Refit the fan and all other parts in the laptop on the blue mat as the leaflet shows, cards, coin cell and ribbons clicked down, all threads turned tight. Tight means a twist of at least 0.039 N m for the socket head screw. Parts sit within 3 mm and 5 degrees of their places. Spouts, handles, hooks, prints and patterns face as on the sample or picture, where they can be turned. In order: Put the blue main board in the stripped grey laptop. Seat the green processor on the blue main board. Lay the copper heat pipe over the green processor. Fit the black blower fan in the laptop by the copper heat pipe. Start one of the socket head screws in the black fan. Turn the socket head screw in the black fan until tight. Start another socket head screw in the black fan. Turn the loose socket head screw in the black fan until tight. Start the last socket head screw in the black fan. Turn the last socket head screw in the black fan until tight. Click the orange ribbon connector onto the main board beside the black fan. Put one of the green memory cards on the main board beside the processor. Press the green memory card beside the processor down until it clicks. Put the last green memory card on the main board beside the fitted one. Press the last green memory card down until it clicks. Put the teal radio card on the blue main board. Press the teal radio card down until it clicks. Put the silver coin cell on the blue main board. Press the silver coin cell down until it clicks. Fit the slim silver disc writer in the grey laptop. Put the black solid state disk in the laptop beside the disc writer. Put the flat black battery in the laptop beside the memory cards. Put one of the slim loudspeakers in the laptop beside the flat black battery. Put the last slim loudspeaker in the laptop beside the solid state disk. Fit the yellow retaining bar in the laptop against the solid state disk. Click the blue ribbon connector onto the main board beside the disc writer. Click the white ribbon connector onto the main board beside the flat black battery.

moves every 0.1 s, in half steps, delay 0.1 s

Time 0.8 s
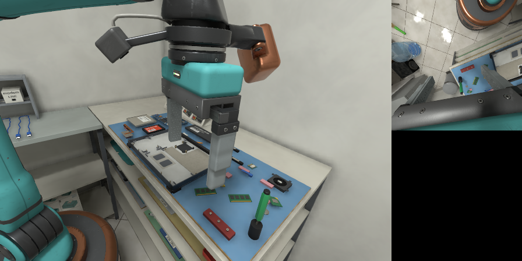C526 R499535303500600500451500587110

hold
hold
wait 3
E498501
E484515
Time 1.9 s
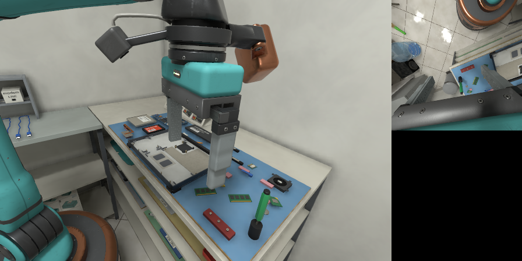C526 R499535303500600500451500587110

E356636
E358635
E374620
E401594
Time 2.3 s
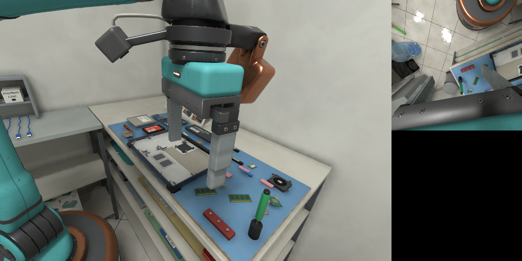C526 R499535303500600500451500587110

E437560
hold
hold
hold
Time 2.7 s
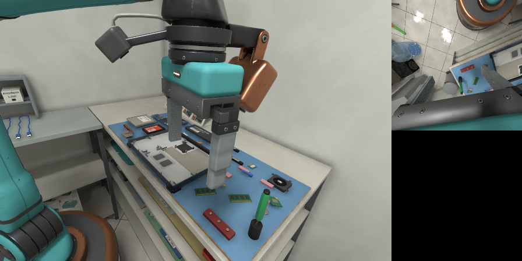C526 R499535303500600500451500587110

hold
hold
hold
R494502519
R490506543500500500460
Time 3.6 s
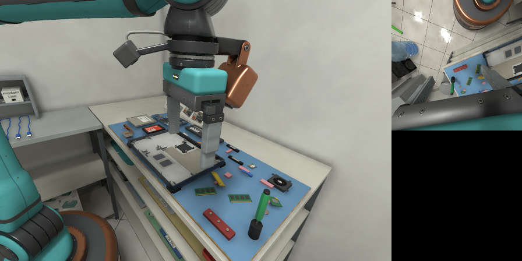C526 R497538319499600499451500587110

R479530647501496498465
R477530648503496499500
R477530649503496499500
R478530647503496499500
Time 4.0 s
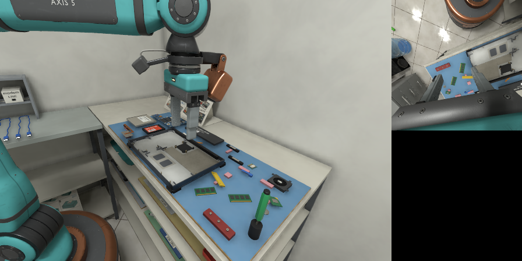C526 R493544346500600499449501586067

R477530647503496499500
R477530648502496501500
R478530649502494501500
R480530648502494501500
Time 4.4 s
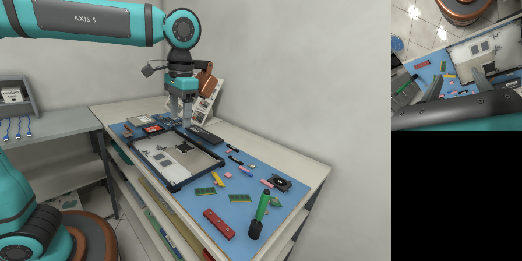C526 R489551377500600499446501584067

R478530648503494499500
R478530649503496499500
R478530647503496499500
R479532648503496499500
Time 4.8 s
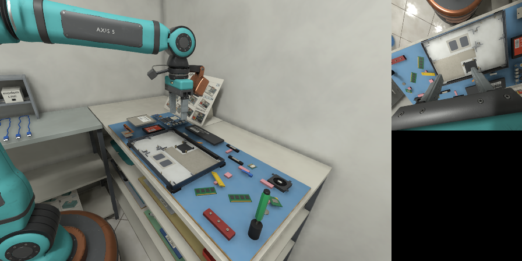C526 R485557404500600499443501582067

R478532648503494499500
R477530648502494501500
R480530648502494501500
R481530647
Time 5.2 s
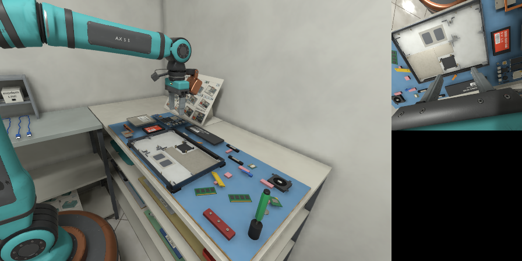C526 R482562428500600499440501580067

R480532647503496500500
R479530647503496500500
R478530647502494501500
R478530648
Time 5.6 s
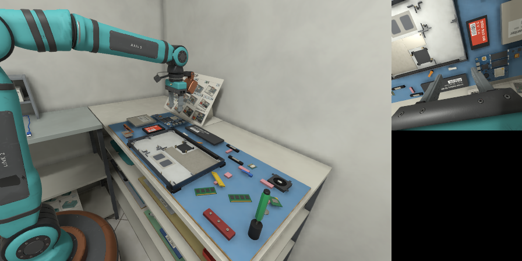C526 R478568456500600500438501579067

R480534647500496500500
R481538644
R483550638503496500500
R484564627
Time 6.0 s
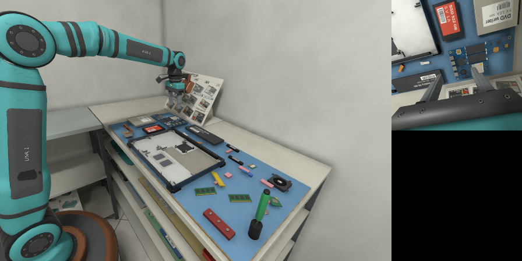C526 R474577487500600499436501577067

R486574598
R491574566
R497558531
R498538512
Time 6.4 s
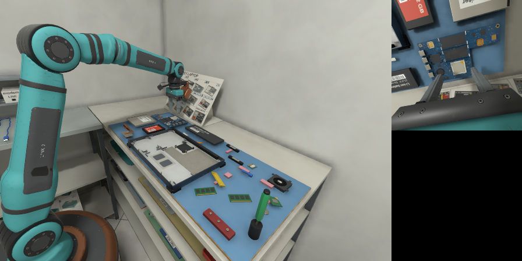C526 R472589501500600500435500576067

R499520502
R500510500
R500504500
hold
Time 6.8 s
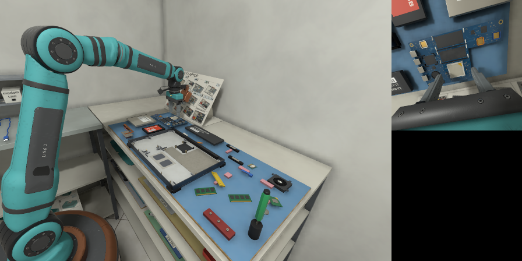C526 R472594502500600500435500576067

hold
hold
hold
R500496497
R500494494
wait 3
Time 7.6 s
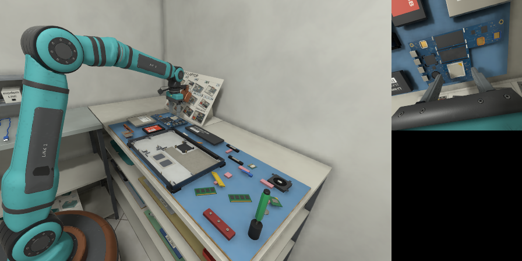C526 R472593501500600500435500576067

R500510497
R500522497
R500528497
R500522497
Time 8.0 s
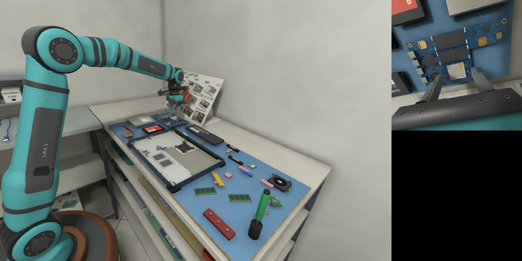C526 R472596501500600500435500576067

R500514497
R500506497
hold
hold
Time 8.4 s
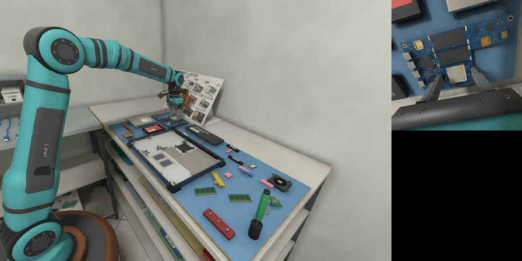C526 R472599501500600500435500576067

R498496499500500500460
R498498499500500500460
R498498499500500500460
R500498497500500500490
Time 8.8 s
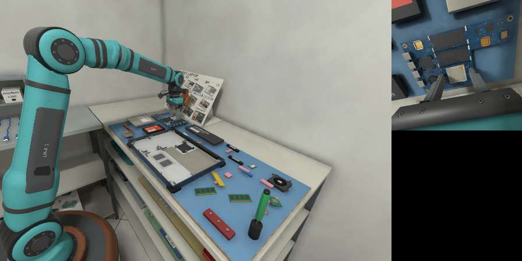C526 R472599501500600500435500576056

R500498497500500500490
R500498497500500500490
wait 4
R498490499
R500480497
R503468487
R509462471
R520464436
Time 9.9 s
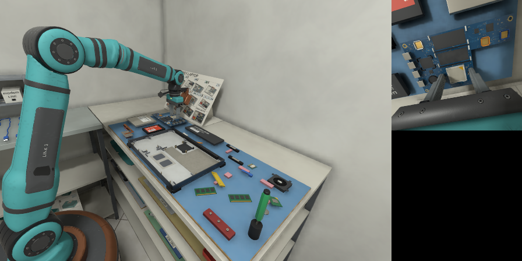C526 R472597501500600500435500576056

R532474407
R541482380
R545492370
R547494364
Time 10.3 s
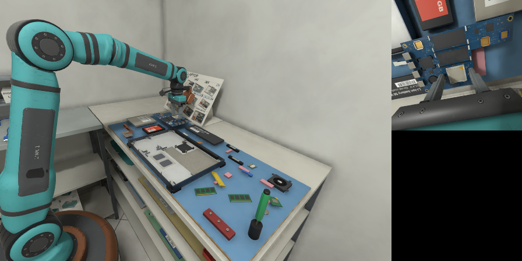C526 R479592483500600501435499576056

R547496364
R547496364
R547496364
R548496363
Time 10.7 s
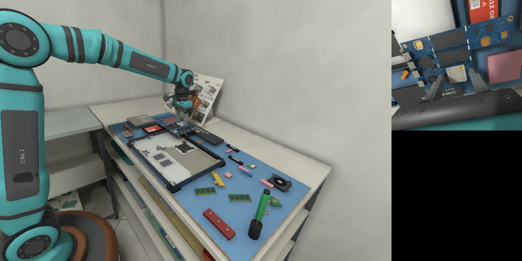C526 R487592461500600501435499576056

R548496363
R547498364
R547498364
R546496366
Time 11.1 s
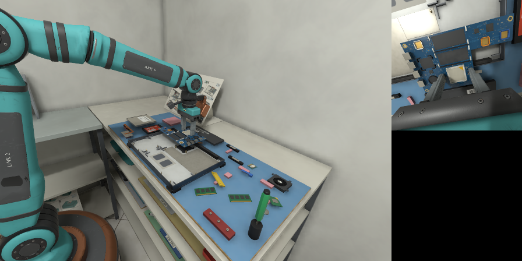C526 R497592433500600501435499576056

R543496372
R538500390
R531504414
R519506443
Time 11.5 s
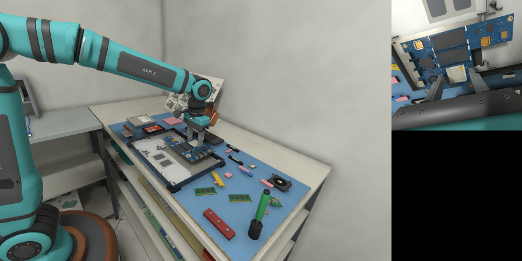C526 R504592412500600501435499576056

R510506467
R504506485
R501504493
hold
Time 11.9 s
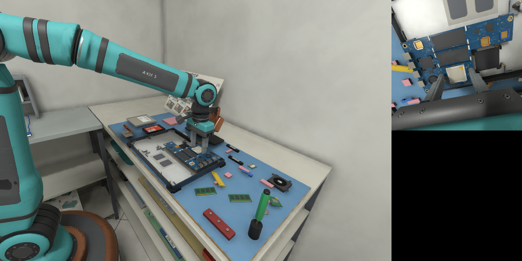C526 R507594404500600500435500576056

hold
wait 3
R499498502
R497498503
hold
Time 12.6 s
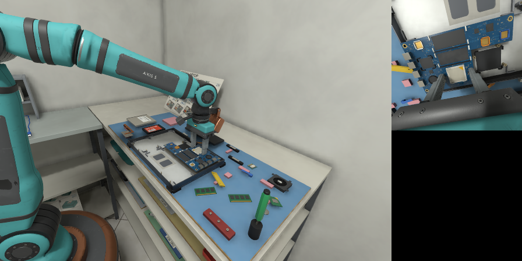C526 R507594404500600500435500576056

hold
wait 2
R498500499
R498504499
R498508499
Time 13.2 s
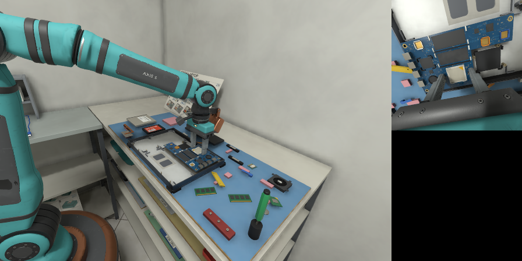C526 R507595404500600500435500576056

R498508499
R498508499
R497508500
R497508500
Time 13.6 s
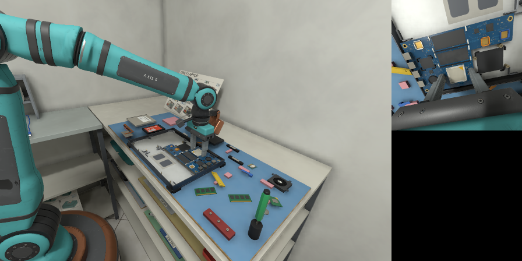C526 R507597404500600500435500576056

R497506500
R498506499
R497506500
hold
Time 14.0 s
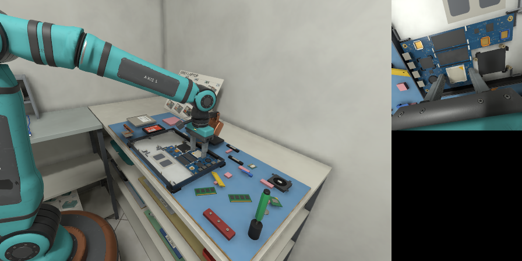C526 R507599404500600500435500576056

R497498500500500500510
R497498500500500500505
hold
hold
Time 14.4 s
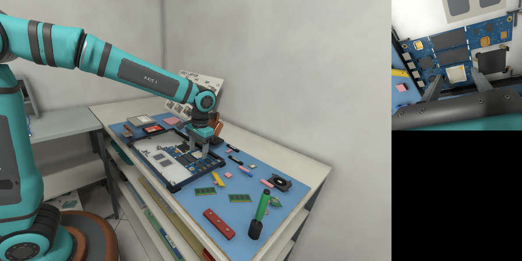C526 R507599404500600500435500576061

hold
hold
R498484499
R503470497
R514464483499504502500
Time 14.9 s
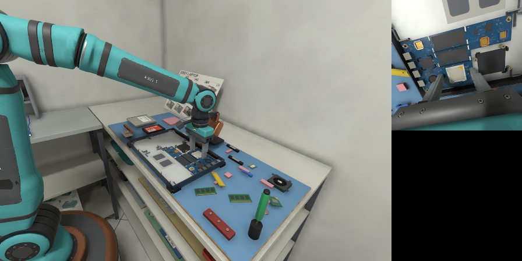C526 R507598404500600500435500576061

R534468466497508503483
R560478441496516505500
R581488419494524508500
R594494403493530510500
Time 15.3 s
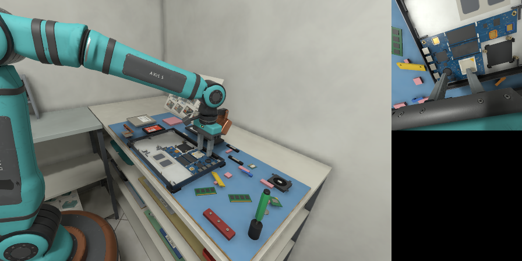C526 R514593397498600498441500581044

R600498399492536514500
R600496400493538515500
R600498400491540516500
R599496400493540515500
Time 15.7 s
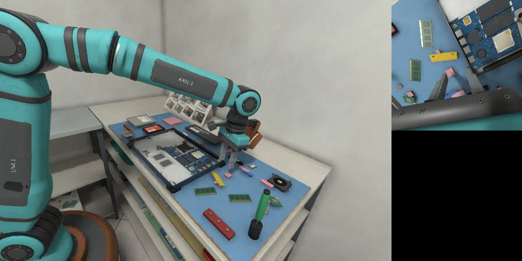C526 R533593378488599496461499592044

R598498401494540515500
R597498402496536513500
R595500405497530512500
R581502421498522510500
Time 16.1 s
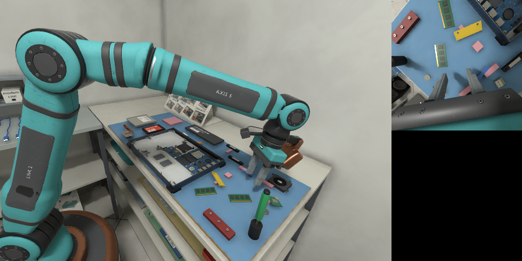C526 R552593360477597498485499599044

R564508438499514506500
R542512462498506502500
R522512477
R509508491
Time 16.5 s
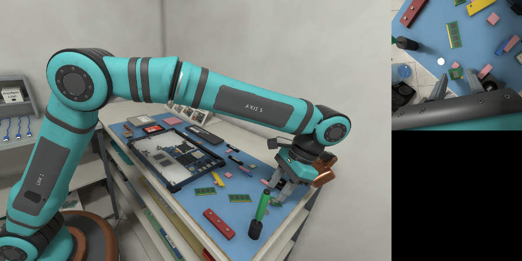C526 R564595348473596499494499600044

R500506496
hold
hold
hold
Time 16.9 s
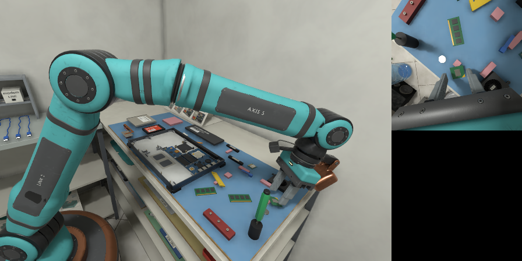C526 R565596347474596499494499600044

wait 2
R498510502500502502500
R500522502
R500526502500502504500
R498520502
